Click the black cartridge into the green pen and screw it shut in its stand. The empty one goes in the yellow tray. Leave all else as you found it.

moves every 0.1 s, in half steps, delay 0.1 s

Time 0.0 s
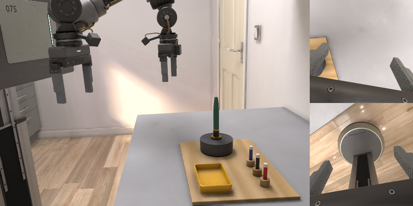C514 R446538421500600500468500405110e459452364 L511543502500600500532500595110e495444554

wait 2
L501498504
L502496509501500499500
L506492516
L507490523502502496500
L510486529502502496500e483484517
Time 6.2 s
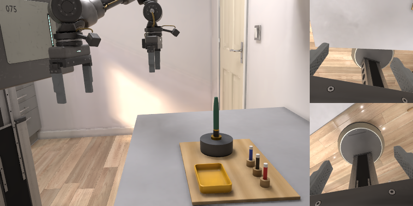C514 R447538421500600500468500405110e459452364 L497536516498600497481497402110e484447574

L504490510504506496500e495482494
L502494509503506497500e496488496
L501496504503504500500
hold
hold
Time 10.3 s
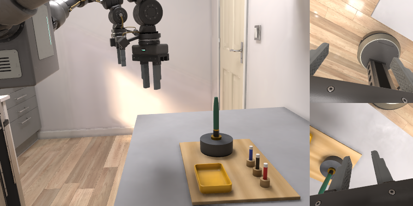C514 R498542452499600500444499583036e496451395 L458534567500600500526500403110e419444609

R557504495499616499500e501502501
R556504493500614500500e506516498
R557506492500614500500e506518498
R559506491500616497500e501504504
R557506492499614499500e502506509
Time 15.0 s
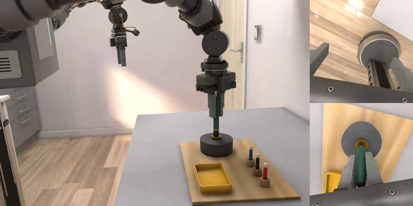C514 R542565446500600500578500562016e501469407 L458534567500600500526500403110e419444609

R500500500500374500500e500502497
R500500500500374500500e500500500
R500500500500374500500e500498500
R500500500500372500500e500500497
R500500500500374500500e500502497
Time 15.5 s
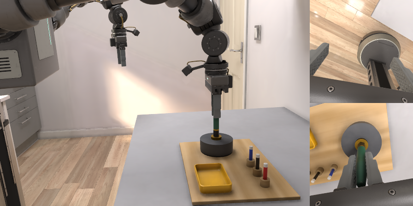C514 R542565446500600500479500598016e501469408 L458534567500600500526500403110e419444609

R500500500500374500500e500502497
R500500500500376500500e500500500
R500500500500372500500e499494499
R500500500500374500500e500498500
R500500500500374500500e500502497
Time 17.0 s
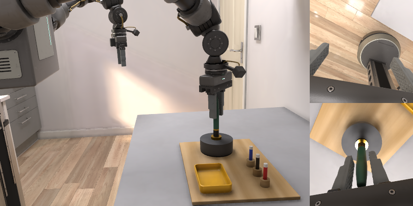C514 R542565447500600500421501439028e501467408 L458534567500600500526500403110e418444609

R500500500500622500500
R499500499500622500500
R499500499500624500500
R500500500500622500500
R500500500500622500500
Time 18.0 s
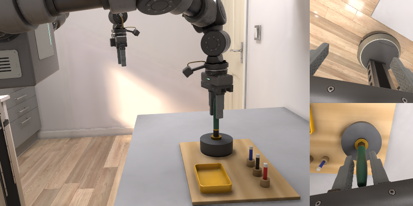C514 R542565446500600500494500600028e502476405 L458534567500600500526500403110e419444609

R500500500500622500500e500498500
R501498499500622500500e500500500
R500500500500622500500e500500500
R500500500500624500500e500500500
R500500500500624500500e500500500
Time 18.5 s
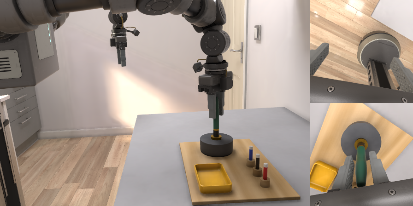C514 R542565446500600500585500552028e502475405 L458534567500600500526500403110e419444609

R500500500501624501500e500500500
R499500499501624501500e500500500
R500498500500624500500e500498500
R500500500500614500472e500500500
R499500501500576500500
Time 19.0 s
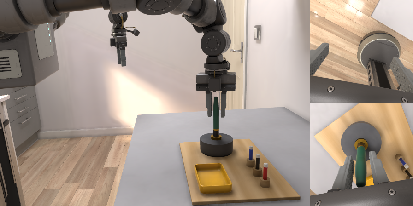C514 R542565446500600500585500448028e502475405 L458534567500600500526500403110e419444609

hold
hold
hold
hold
R500500500500492500500
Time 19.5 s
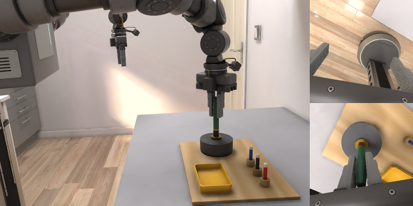C514 R542565447500600500572500431016e502476405 L458534567500600500526500403110e419444609

R500500500500452500500
R500500500500408500500
R500500500500384500500
R500500500499378499500e495468510
R500500500499376499500
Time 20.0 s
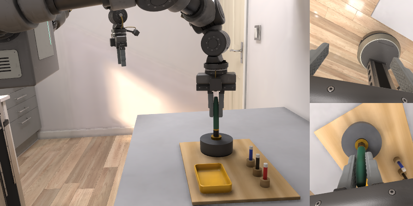C514 R542565447500600500600500498016e501471407 L458534567500600500526500403110e419444609

R500500500499376499500e497480505
R501500499500376500500e499492499
R501500499500376500500e500500497
R501500499500378500500e500500500
R500500500500378500500e500502497
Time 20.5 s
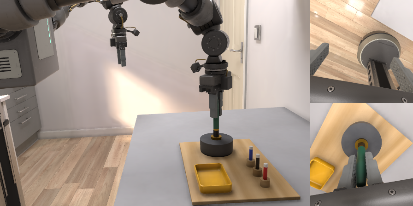C514 R542565446500600500548500588016e501469408 L458534567500600500526500403110e419444609

R500500500501376499500e500498497
R500500500501376499500e500498497
R500500500500378500500e500500500
R501500501500376500500e500502500
R501500501500376500500e500502497
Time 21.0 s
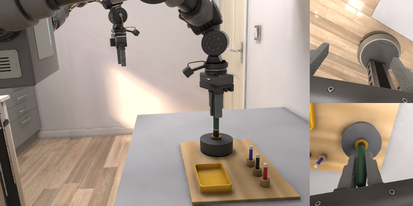C514 R542565446500600500445500583016e501469408 L458534567500600500526500403110e419444609

R500500500501376499500e500498497
R500500500501376499500e500498497
R500500500500376500500e500500497
R500500500500376500500e500500500
R500500500500378500500e500500500
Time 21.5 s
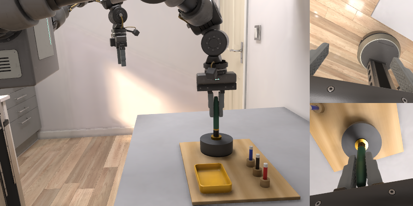C514 R542565446500600500401500489016e501468407 L458534567500600500526500403110e419444609

R500500500500378500500
R500500500500386500512e498488507
R500500500500424500500
R500500500500468500500
hold
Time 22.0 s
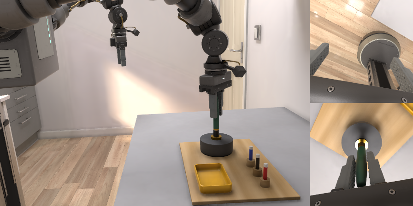C514 R542565446501600500436501423028e501466408 L458534567500600500526500403110e419444609

hold
hold
R499498501500550500500 L515504481493508498460
R499498501500598500500 L532508458485520495460e520522501
R501502499500622500500 L555514432478530490460e535536501
R503502497501622501500 L569516418471538486460e538538498
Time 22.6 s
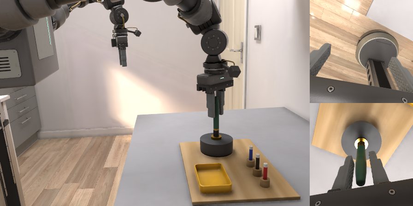C514 R542564447501600500410501457028e501470407 L462535562501600493517493402089e423448609

R501502499501622501500 L576518408467542481460e542532493
R500500500500622500500 L576516405467542478466e545534490
R497500500500622500500e502516496 L575516404467542475500e548538487
R499498499500624500500 L578516404468542473500
R499500499500624500500e500502500 L578516404469540468500
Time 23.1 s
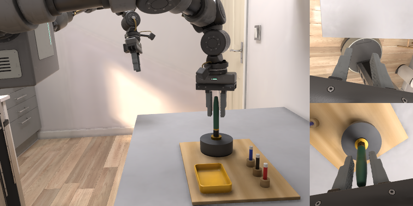C514 R542565446500600500419500559028e502476405 L481540539510593465477467408034e435456606

R500502500500624500500e500500503 L578514404471538467500
R501500501500620500500e500498503 L578514407471536464500
R499500501501624501500e500500500 L578514407470536463500
R500498500500624500500e500498500 L578514407471534461500
R500500500500622500500e500500500 L576514408474532459500
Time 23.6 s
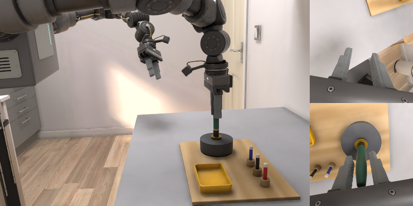C514 R542565447500600500516500599028e502475405 L501544515518576438439459432034e448470599

R500500500500624500500e500500500 L576518405474530456500
R499500499500622500500e500500500 L575522410474526456500
R500498500500622500500e500498500 L573522411476524455500
R499500501501622501500e500500500 L572526412474522453500
R500500500501624501500e500498500 L572530415476520452500
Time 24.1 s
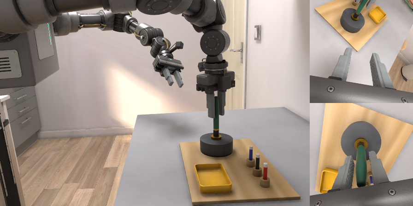C514 R542565447501600500595499532028e502475405 L520549491524553419412476458034e461488587

R499500499500624500500e500498500 L569532421479516455500
R500500500500624500500e500500500 L555524435484510464500
R499500499500616500472e500502500 L537518454487506474500
R500498500500574500500 L520508477492502485500
R499498501500530500500
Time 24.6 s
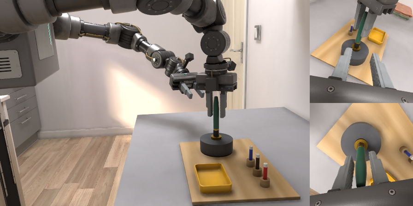C514 R543565446501600500575499434028e502475405 L533555475527532409404499471034e468504573

hold
hold
hold
R500500500500492500500
R500500500500452500500e498484507
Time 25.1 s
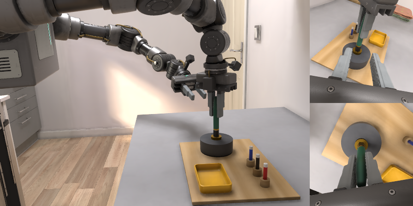C514 R542565446501600500573500432016e502476405 L534555475528531409404500471034e468504573

R500500500500408500500
R500500500500382500500
R500500500500378500500
R500500500500376500500
R500500500499378499500e497484505
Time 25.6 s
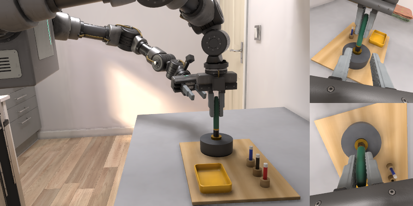C514 R542565447500600500598500520016e501470407 L534555475528531409404500471034e468504573

R500500500499376499500e498492504
R500500500499376499500e500500500
R501500499500378500500e500502497
R501500499500378500500e500500497
R501500499500378500500e499494499
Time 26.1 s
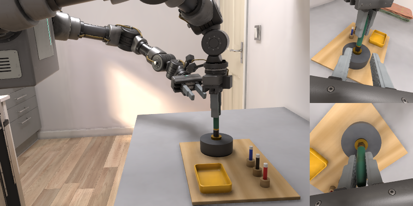C514 R542565447500600500527500596016e501469407 L534555475528531409404500471034e468504573

R500500500500378497500e500498500
R500500500500376497500e500500497
R500500500499376499500e500500500
R503500500500376500500e500500500
R503500500500376500500e500502497
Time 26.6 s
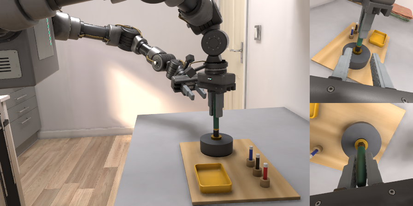C514 R542565446500600500427500569016e501468408 L534555475528531409404500471034e468504573

R500500500501378499500e502504496
R500500500501378499500e500498497
R501500501500378500500e499496499
R501500501500376500500e499496499
R501500501500376500500
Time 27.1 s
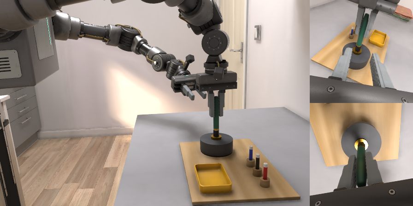C514 R542565446500600500405500468016e501468408 L534555475528531409404500471034e468504573

R500500500500386500512
R500500500501424499500
hold
hold
R500500500500508500500
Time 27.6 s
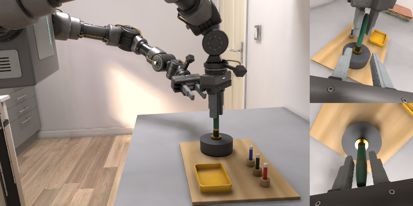C514 R542565446500600500436501423028e500465409 L534555475528531409404500471034e468504573

R499500501500548500500
R499500501500594500500
R500500500500618500500
R501500499500622500500
R499500499500622500500
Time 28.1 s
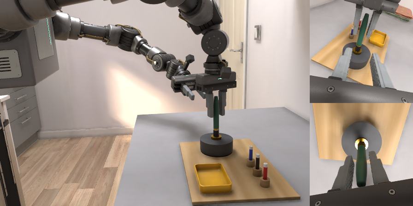C514 R542565447501600500401501487028e501470407 L534555475528531409404500471034e468504573

R499500499500624500500
R499498501500624500500
R500500500501624501500e502516496
R500500500500622500500e500502500
R500500500500622500500e500500500
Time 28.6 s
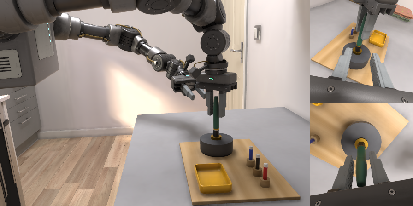C514 R542565446500600500444500583028e502475405 L534555475528531409404500471034e468504573

R499500501500622500500e500500500
R500500500500624500500e500498500
R500500500500624500500e500498500
R500498500500624500500e500500500
R499500499500622500500e500500500
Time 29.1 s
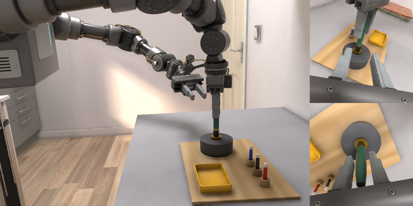C514 R542564446501600500546500589028e502475405 L534555475528531409404500471034e468504573

R500500500500624500500e500502500
R500500500501624501500e500502500
R499500501501622501500e500502500
R500500500500622500500e500498500
R500500500500614500472e500500500
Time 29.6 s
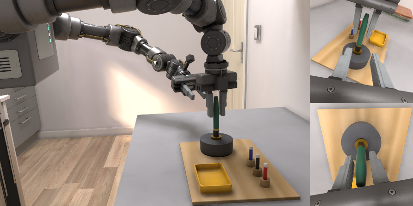C514 R542565446500600500600500500028e502475405 L534555475528531409404500471034e468504573

R500498500500576500500
R499500499500532500500
R500500500
hold
hold
hold
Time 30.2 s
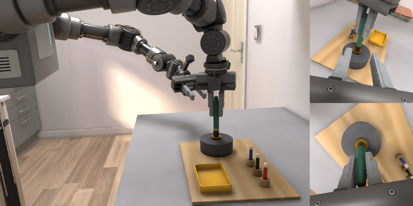C514 R542564447500600500594500467016e502476405 L534555475528531409404500471034e468504573

hold
R500500500500450500500
R500500500500400500500
R500500500500376500500
R500500500499376499500e495468510
R500500500499374499500
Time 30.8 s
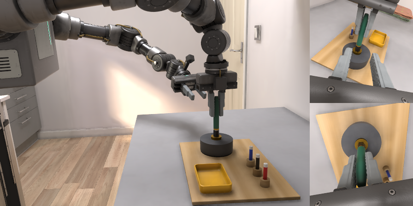C514 R542564447500600500595500532016e501471407 L534555475528531409404500471034e468504573

R500500500499376499500e497482505
R500500500500374500500e499494499
R501500499500374500500e500500497
R501500499500374500500e500502497
R500500500500376500500
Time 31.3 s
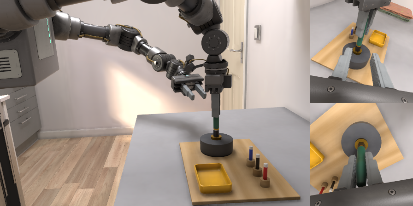C514 R542564447500600500514500599016e501469408 L534555475528531409404500471034e468504573

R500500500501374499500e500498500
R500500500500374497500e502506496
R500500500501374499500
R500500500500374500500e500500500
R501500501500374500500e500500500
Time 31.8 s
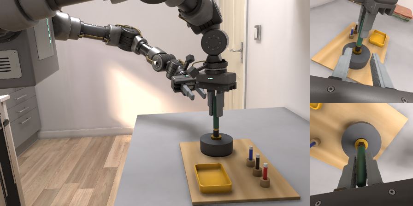C514 R542564446500600500417500556016e501468408 L534555474528531409404500471034e468504573

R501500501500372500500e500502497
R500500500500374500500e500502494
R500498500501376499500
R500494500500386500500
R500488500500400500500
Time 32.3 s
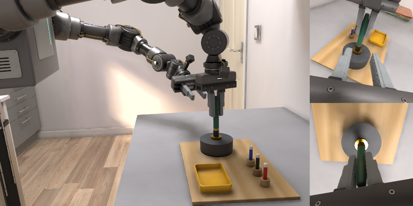C514 R542564446500600500413501451016e501466408 L534555475528531409404500471034e468504573

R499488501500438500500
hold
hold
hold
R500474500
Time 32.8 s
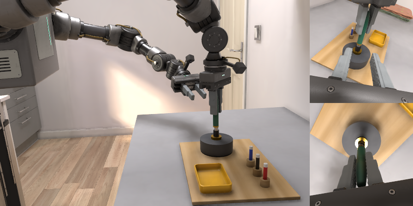C514 R542563447500600500436500423016e500464409 L534555475528531409404500471034e468504573

R499444499500502500500
R495414497500516500500
R484408491500532500500
R455434470499552501500
R425474449499564501500
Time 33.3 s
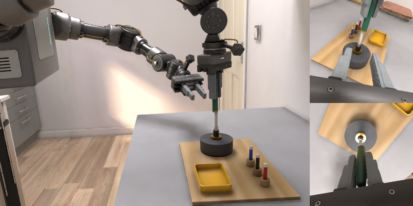C514 R540546445501600500425501434016e497452402 L534555475528531409404500471034e468504573

R410514438501570501500
R417542443501566501500
R439576461501556501500
R467600481500542500500
R488616495499530501500
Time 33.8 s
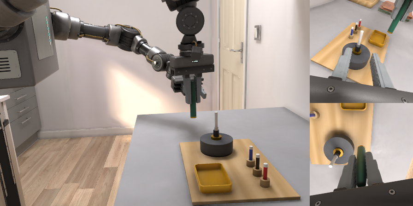C514 R521555433501600501402501483016e498460383 L534555474528531409404500471034e468504573

R497612500499522501500
R500596500500518500500
R500574500501512499500
R500550500501506499500
R500532500
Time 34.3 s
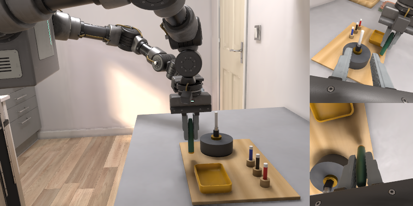C514 R521579433500600500400500499016e501477386 L534555474528531409404500471034e468504573

R499516501
R499506501
hold
hold
R500502500500500500518
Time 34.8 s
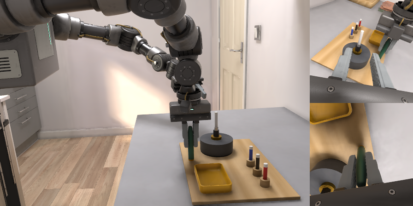C514 R521582433500600500400500500016e501478386 L534555475528531409404500471034e468504573

hold
hold
hold
hold
hold
R500488500
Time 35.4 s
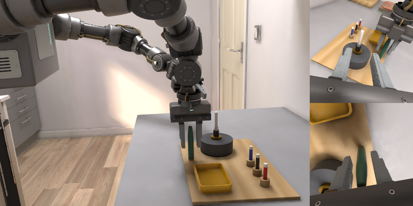C514 R521582433500600500400500500034e501478386 L534555475528531409404500471034e468504573

R500468500
R500440500 L502504493
R499418499 L504512483
R500406500 L508524469
R505400503 L512536457
